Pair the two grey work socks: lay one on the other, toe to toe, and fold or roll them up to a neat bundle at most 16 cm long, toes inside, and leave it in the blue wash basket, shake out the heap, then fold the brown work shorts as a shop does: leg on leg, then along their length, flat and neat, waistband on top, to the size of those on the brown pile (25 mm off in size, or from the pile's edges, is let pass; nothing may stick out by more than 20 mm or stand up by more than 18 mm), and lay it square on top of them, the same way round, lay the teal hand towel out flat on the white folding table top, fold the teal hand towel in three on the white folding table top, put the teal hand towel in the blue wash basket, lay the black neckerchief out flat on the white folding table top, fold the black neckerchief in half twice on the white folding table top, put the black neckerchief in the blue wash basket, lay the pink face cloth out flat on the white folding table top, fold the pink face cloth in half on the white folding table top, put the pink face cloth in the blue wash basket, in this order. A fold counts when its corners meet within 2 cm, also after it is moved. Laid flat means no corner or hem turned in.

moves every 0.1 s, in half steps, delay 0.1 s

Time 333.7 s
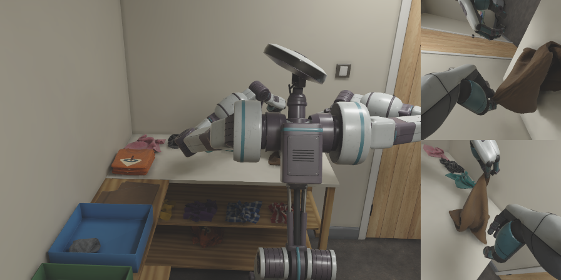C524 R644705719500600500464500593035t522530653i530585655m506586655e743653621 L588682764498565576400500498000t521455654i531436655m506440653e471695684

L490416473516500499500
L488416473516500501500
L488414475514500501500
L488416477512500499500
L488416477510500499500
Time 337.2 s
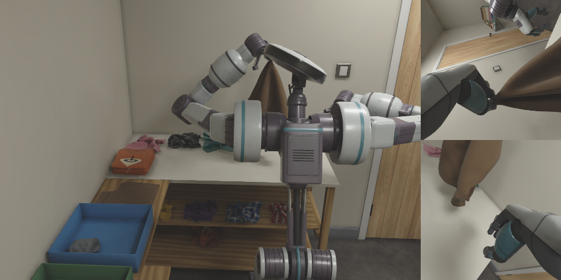C524 R644705719500600500464500593035t522530653i530585655m506586655e743653621 L578606745498535594400500498000t521455654i531436655m506440653e469659694

hold
hold
hold
hold
hold
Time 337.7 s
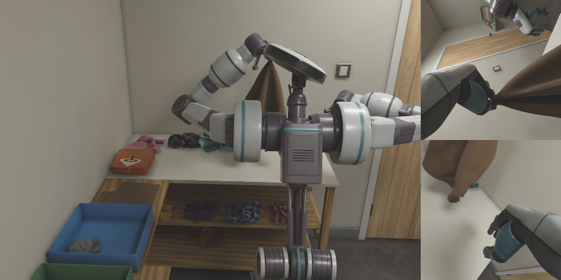C524 R644705719500600500464500593035t522530653i530585655m506586655e743653621 L578606745498535594400500498000t521455654i531436655m506440653e469659694

hold
hold
hold
hold
hold
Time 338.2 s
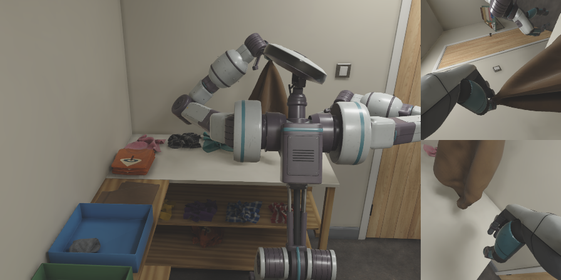C524 R644705719500600500464500593035t522530653i530585655m506586655e743653621 L578606745498535594400500498000t521455654i531436655m506440653e469659694

hold
hold
hold
hold
hold
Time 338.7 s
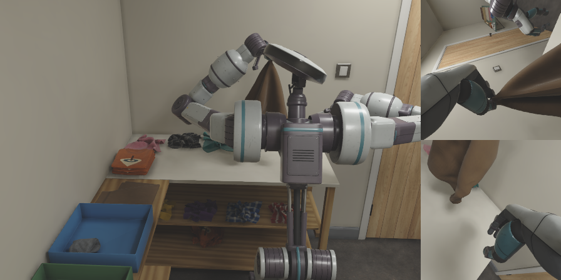C524 R644705719500600500464500593035t522530653i530585655m506586655e743653621 L578606745498535594400500498000t521455654i531436655m506440653e469659694

hold
hold
hold
hold
hold
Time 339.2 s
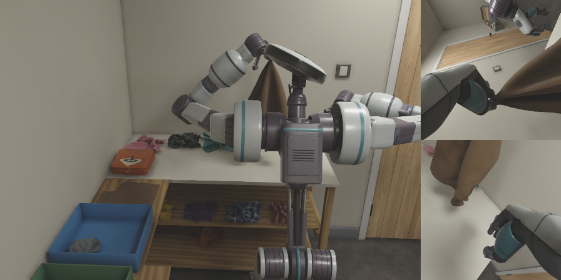C524 R644705719500600500464500593035t522530653i530585655m506586655e743653621 L578606745498535594400500498000t521455654i531436655m506440653e469659694

hold
hold
hold
hold
hold
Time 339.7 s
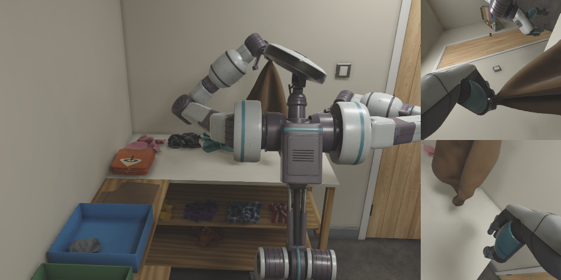C524 R644705719500600500464500593035t522530653i530585655m506586655e743653621 L578606745498535594400500498000t521455654i531436655m506440653e469659694

hold
hold
hold
hold
hold
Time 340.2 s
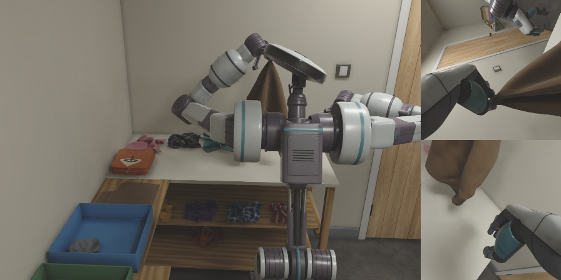C524 R644705719500600500464500593035t522530653i530585655m506586655e743653621 L578606745498535594400500498000t521455654i531436655m506440653e469659694

hold
hold
hold
hold
hold
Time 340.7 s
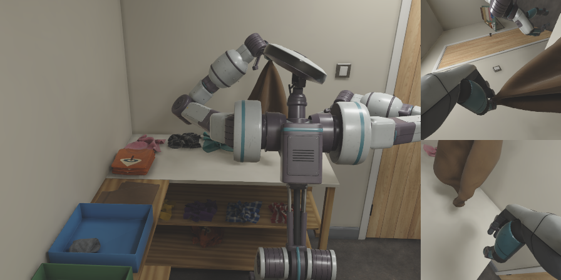C524 R644705719500600500464500593035t522530653i530585655m506586655e743653621 L578606745498535594400500498000t521455654i531436655m506440653e469659694

hold
hold
hold
hold
hold
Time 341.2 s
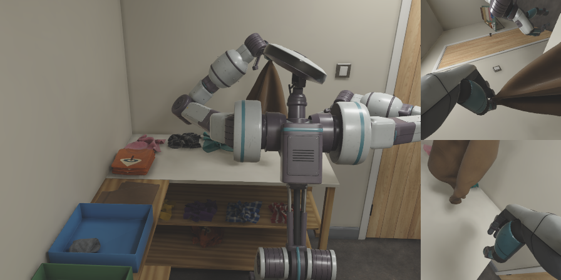C524 R644705719500600500464500593035t522530653i530585655m506586655e743653621 L578606745498535594400500498000t521455654i531436655m506440653e469659694

hold
hold
hold
hold
hold
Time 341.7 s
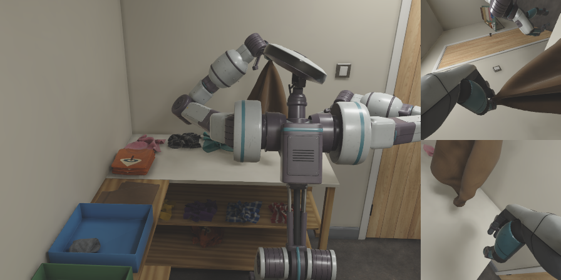C524 R644705719500600500464500593035t522530653i530585655m506586655e743653621 L578606745498535594400500498000t521455654i531436655m506440653e469659694

hold
hold
hold
hold
hold
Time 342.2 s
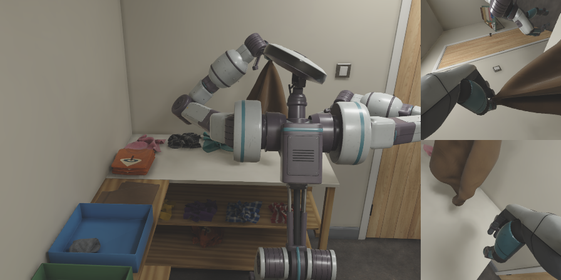C524 R644705719500600500464500593035t522530653i530585655m506586655e743653621 L578606745498535594400500498000t521455654i531436655m506440653e469659694

hold
hold
hold
hold
hold
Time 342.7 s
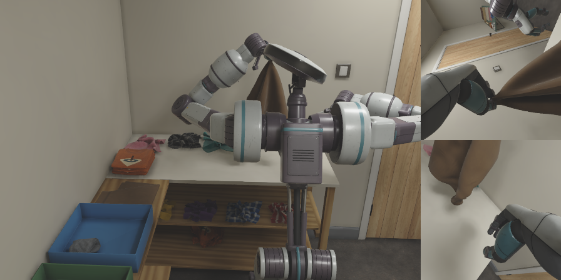C524 R644705719500600500464500593035t522530653i530585655m506586655e743653621 L578606745498535594400500498000t521455654i531436655m506440653e469659694

hold
hold
hold
hold
hold
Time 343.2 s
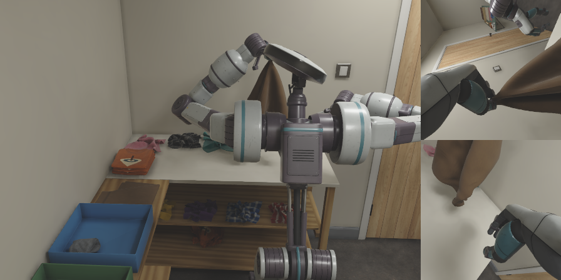C524 R644705719500600500464500593035t522530653i530585655m506586655e743653621 L578606745498535594400500498000t521455654i531436655m506440653e469659694

hold
hold
hold
hold
hold
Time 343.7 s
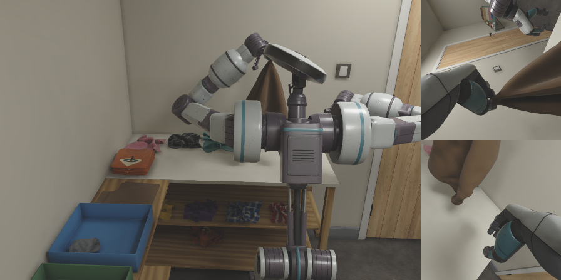C524 R644705719500600500464500593035t522530653i530585655m506586655e743653621 L578606745498535594400500498000t521455654i531436655m506440653e469659694

hold
hold
hold
hold
hold
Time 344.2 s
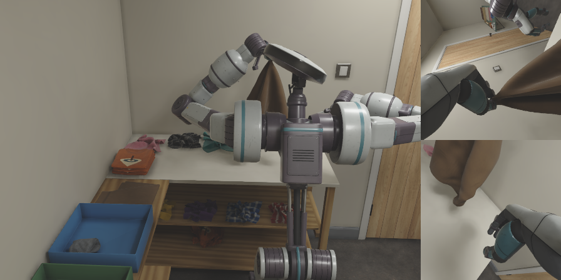C524 R644705719500600500464500593035t522530653i530585655m506586655e743653621 L578606745498535594400500498000t521455654i531436655m506440653e469659694

hold
hold
hold
hold
hold
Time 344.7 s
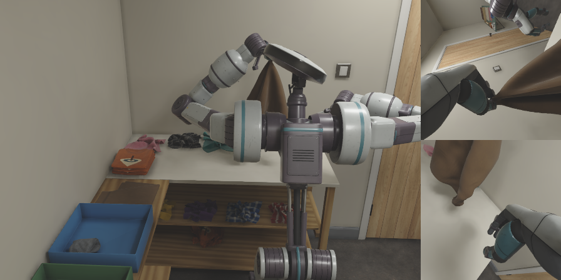C524 R644705719500600500464500593035t522530653i530585655m506586655e743653621 L578606745498535594400500498000t521455654i531436655m506440653e469659694

hold
hold
R498494504498500504500 L498498498500504500500
R495486508495500510500 L496498496500506500500
R493476515495500516500 L494500495500510500500
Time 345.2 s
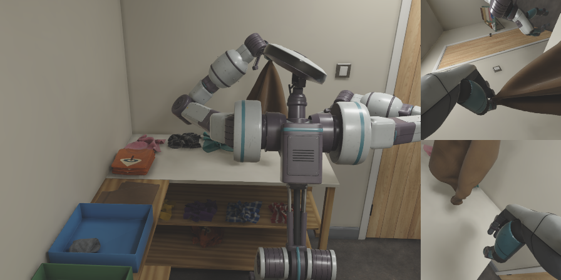C524 R644704720498600499464500593035t522530653i530585655m506586655e742653622 L578606745500534594400500500000t521455654i531436655m506440653e469659694

R490470519492498521500 L492500495500514500500
R488462523490498525500 L491500493500520500500
R488458525487498529500 L489498491500522500500
R486458527485498531500 L489500491500522500500
R485458529485500531500 L491498491500522500500
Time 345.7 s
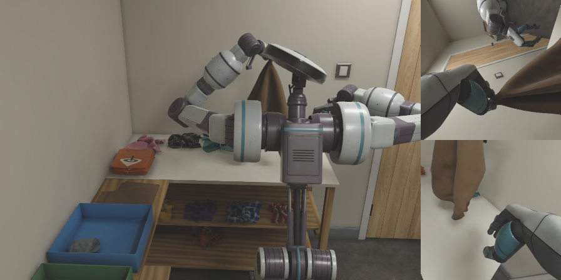C524 R640695725477597490462501593035t522530653i530585655m506586655e742652624 L577605743514534593401501515000t521455654i531436655m506440653e463663690

R485458529487500531500 L491500493500522502500
R486458527487500531500 L491498493500522502500
R486460527487498531500 L491500493500522500500
R486458527487498531500e490502523 L491500491500522500500
R486458527487498531500 L491500493500522500500e487512489
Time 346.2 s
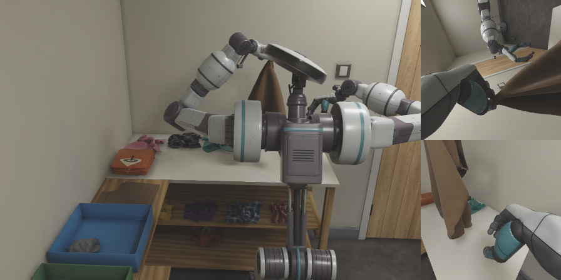C524 R635684731452585478461501592035t522530653i530585655m506586655e739654630 L575606741532534588406500534000t521455654i531436655m506440653e459666687

R486458527487500531500 L491500493500522500500e489510491
R484462527487500529500 L491500493500522500500
R484464527487498529500 L491502493500522500500
R484460527487498531500 L491496493500522500500
R484462527485500531500 L491500493500522502500
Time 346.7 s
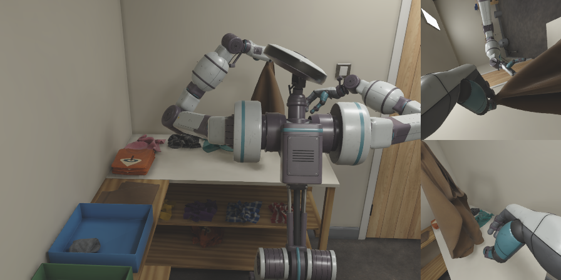C524 R630672738432567469459501591035t522530653i530585655m506586655e735658636 L573605739549534581414500552000t521455654i531436655m506440653e458670685

R484462527485500531500 L492500495500522502500
R484462527487498531500 L493500493500524500500
R482462526487498531500 L493500493500522500500
R482462526487500531500 L490498495500522500500
R480462524485500531500 L490498495500522500500
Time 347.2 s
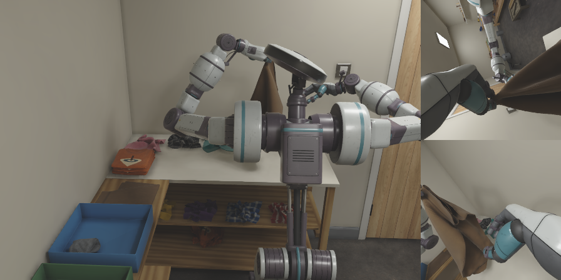C524 R625661745418542461458501591035t522530653i530585655m506586655e730664644 L572606737564534569426500568000t521454654i531436655m506440654e460673686

R482462524485498531500 L491500493500522500500
R480462524487498531500 L493500493500522502500
R482462524487500531500e470546523 L492500495500522502500
R482468522487500529500e466554523 L494500495500520500500
R484472521490500525500e464556523 L494500495500516500500
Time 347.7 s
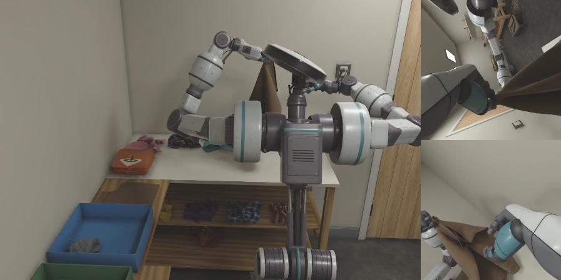C524 R620649751411514457457501590035t522530653i530585655m506586655e723674651 L570606735576534555441499581000t521454654i531436655m506440654e465674688

R487478515492500519500e468548519 L496500496500512500500
R491484509493500513500e477534512 L496498496500510502500
L498498498
hold
hold
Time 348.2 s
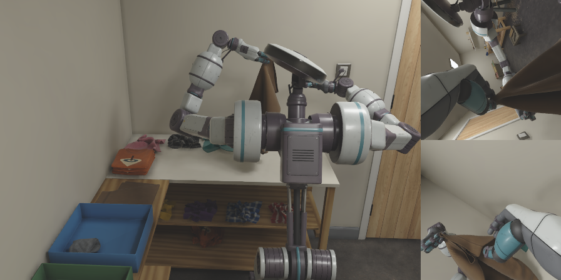C524 R618645754410500456456500590035t522530653i530585655m506586655e718681653 L569606734580534548449499586000t521454654i531436655m506440654e466674689

hold
hold
hold
hold
hold
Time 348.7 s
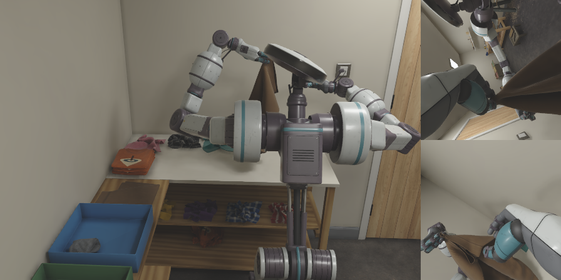C524 R618645754410500456456500590035t522530653i530585655m506586655e718681653 L569606734580534549449499586000t521454654i531436655m506440654e466674689

hold
hold
hold
hold
hold
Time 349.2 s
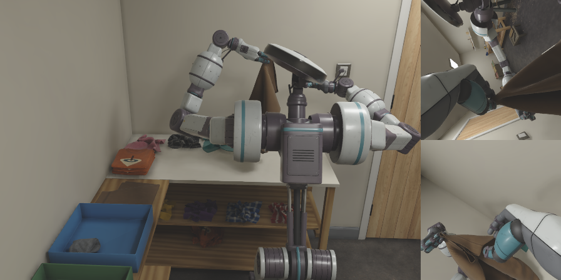C524 R618645754410500456456500590035t522530653i530585655m506586655e718681653 L569606734580534549449499586000t521454654i531436655m506440654e466674689

hold
hold
hold
hold
hold
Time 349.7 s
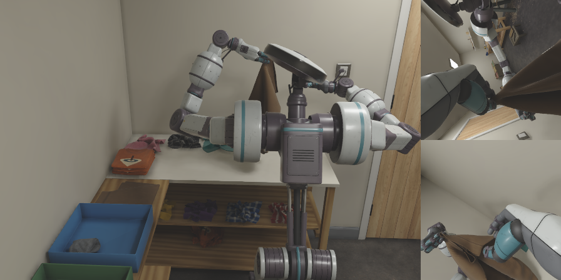C524 R618645754410500456456500590035t522530653i530585655m506586655e718681653 L569606734580534549449499586000t521454654i531436655m506440654e466674689

hold
hold
hold
hold
hold
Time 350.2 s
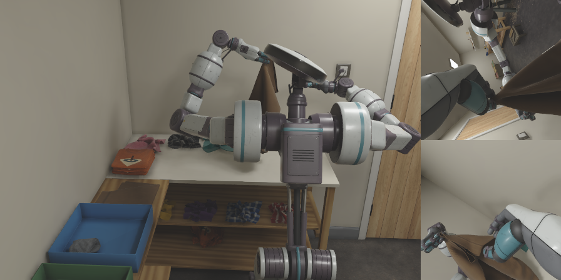C524 R618645754410500456456500590035t522530653i530585655m506586655e718681653 L569606734580534549449499586000t521454654i531436655m506440654e466674689

hold
hold
hold
hold
hold
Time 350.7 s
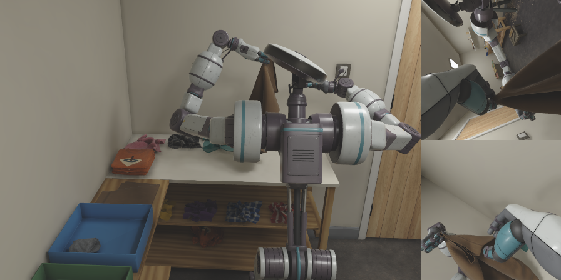C524 R618645754410500456456500590035t522530653i530585655m506586655e718681653 L569606734580534549449499586000t521454654i531436655m506440654e466674689

hold
R497502492500502502500t500501500i500499500m500498500
R494508481500506502500t500502500i500498500m500499500e508522479
R489514469500512500500t500508499i500494499m500497499e515532463
R485518461500516500500t500502500i500499500m500499500
R480520454502518500500t500505499i500496499m500497499
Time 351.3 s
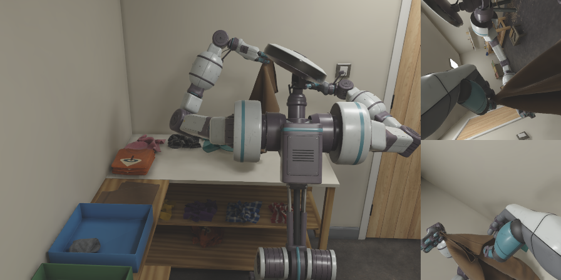C524 R616647750408500462462500592028t522535653i530582654m506584654e721686647 L569606734580534549449499586000t521454654i531436655m506440654e466674689

R474524452502520500500t500498500i500502500m499500500
R470524453500522500500
R468522457500524502500t500497501
R463518461500522502500
R461516464500522500500m501500500
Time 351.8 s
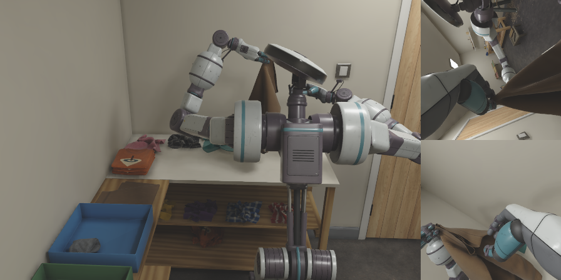C524 R608653739402500480480500598030t521533653i530583654m505583654e730685633 L569606734580534549449499586000t521454654i531436655m506440654e466674689

R458514470500518500500e527446484
R458512474500514500500e524430498
R461510483500510500500
R469506487500508500500
R473504490500506500500
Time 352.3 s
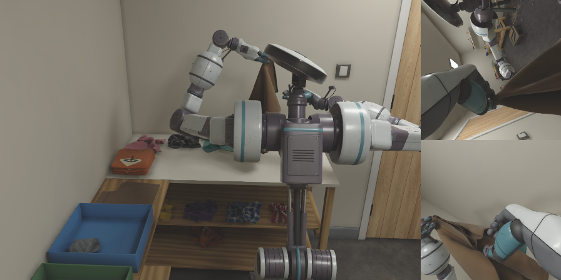C524 R598656734400499494494500600030t522533653i530583654m506583654e735670633 L569606734580534549449499586000t521454654i531436655m506440654e466674689

R475502490500506498500
R473504490500506498500
R470502493500506498500e496416528
R468506493500506498500
R472506496500506500500
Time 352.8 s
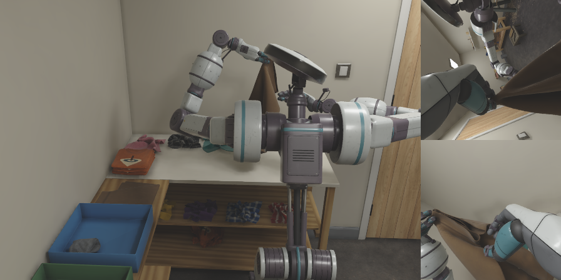C524 R591657732400499500500499600030t522533653i530583654m506583654e735650639 L569606734580534549449499586000t521454654i531436655m506440654e466674689

R480504498500506500500e488452523
R488502499e493464515
R494498497e497482506
R500502498498500498500e500496500
Re498498500
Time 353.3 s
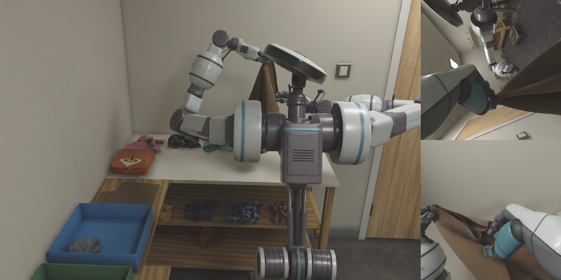C524 R587658731400499503503500600030t522533653i530583654m506583654e733644642 L569606734580534549449499586000t521454654i531436655m506440654e466674689

R500500500
hold
hold
hold
hold
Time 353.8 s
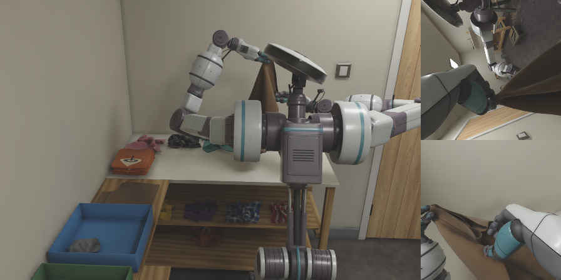C524 R587658731400500503503500600030t522533653i530583654m506583654e733644642 L569606734580534549449499586000t521454654i531436655m506440654e466674689

hold
hold
hold
hold
hold
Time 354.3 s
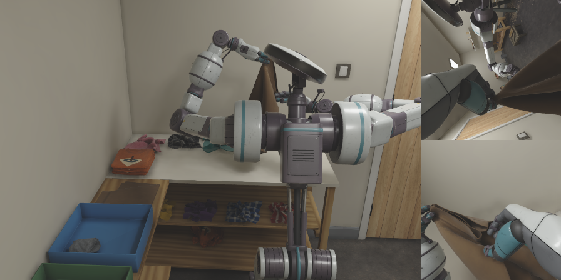C524 R587658731400500503503500600030t522533653i530583654m506583654e733644642 L569606734580534549449499586000t521454654i531436655m506440654e466674689

hold
hold
hold
hold
hold
hold
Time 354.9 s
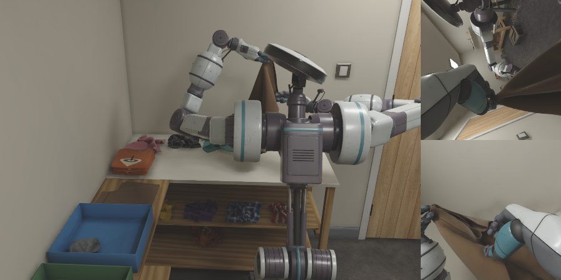C524 R587658731400500503503500600030t522533653i530583654m506583654e733644642 L569606734580534549449499586000t521454654i531436655m506440654e466674689

hold
R498498500
R494496497
R488492497
R484490497
R484484497
R488480499
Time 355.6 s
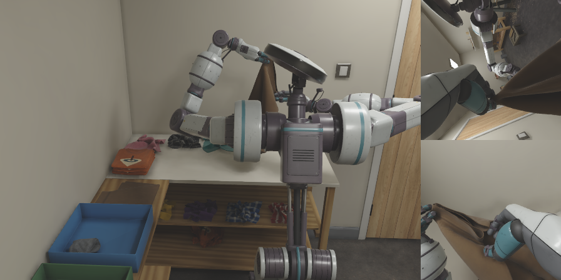C524 R585656731400500503503500600030t522533653i530583654m506583654e732640644 L569606734580534549449499586000t521454654i531436655m506440654e466674689

R490478499
R494476501
R494474501
R496474502
R496478500
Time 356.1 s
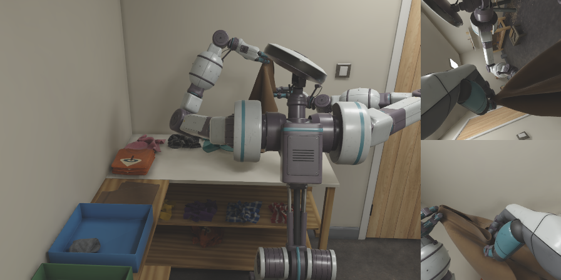C524 R582650731400500503503500600030t522533653i530583654m506583654e730635646 L569606734580534549449499586000t521454654i531436655m506440654e466674689

R496480500
R496486500
R498488502
hold
hold
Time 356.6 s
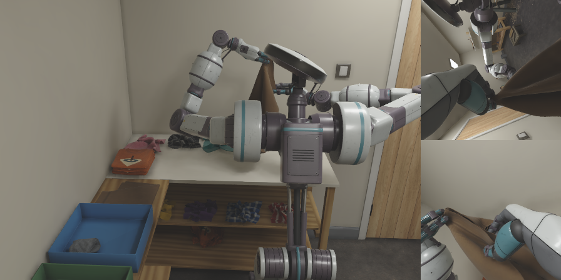C524 R582646731400500503503500600030t522533653i530583654m506583654e730632646 L569606734580534549449499586000t521454654i531436655m506440654e466674689

hold
hold
hold
hold
hold
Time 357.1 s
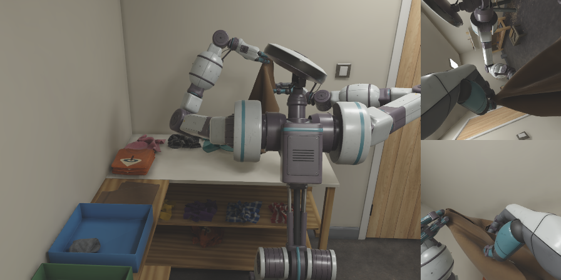C524 R582646731400500503503500600030t522533653i530583654m506583654e730632646 L569606734580534549449499586000t521454654i531436655m506440654e466674689

hold
hold
hold
hold
hold
hold
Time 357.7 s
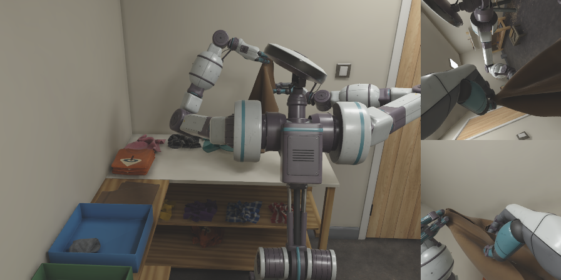C524 R582646731400500503503500600030t522533653i530583654m506583654e730632646 L569606734580534549449499586000t521454654i531436655m506440654e466674689

hold
hold
hold
hold
hold
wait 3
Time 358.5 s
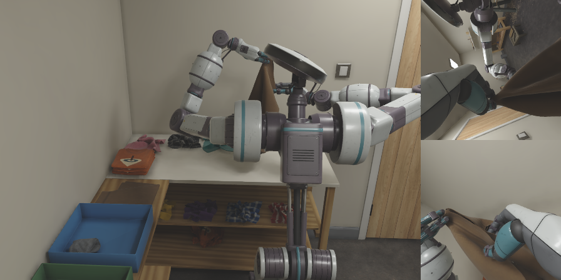C524 R582646731400500503503500600030t522533653i530583654m506583654e730632646 L569606734580534549449499586000t521454654i531436655m506440654e466674689

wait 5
Rt500501500
Rt500505500i500497500m500496500
Ri500496500
Rt500505500m500495500
Rt500504500i500496500m500495500
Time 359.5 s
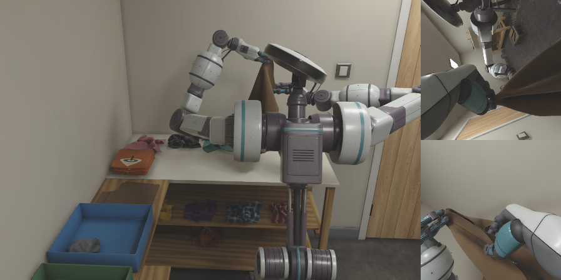C524 R582646731400500503503500600022t522537653i530580654m506579654e730632646 L569606734580534549449499586000t521454654i531436655m506440654e466674689

Rt500504500i500496500m500495500
Rt500504500i500496500m500495500
Rt500504500i500496500m500495500
Rt500504500i500496500m500495500
Rt499505500i500496500m500495500
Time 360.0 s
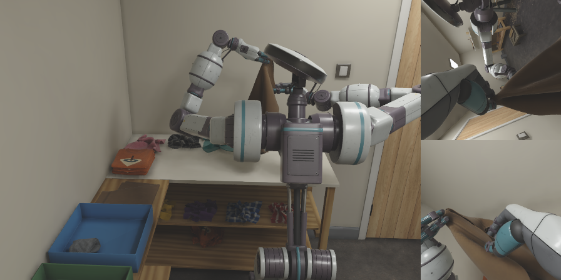C524 R582646731400500503503500600009t522543653i530574654m506571654e730632646 L569606734580534549449499586000t521454654i531436655m506440654e466674689

Rt499505500i500496500m500495500
Rt500505500i500496500m500495500
Rt500505500i500495500m500495500
Rt500506500i500495500m500495500
Rt500507499i500494499m500494499
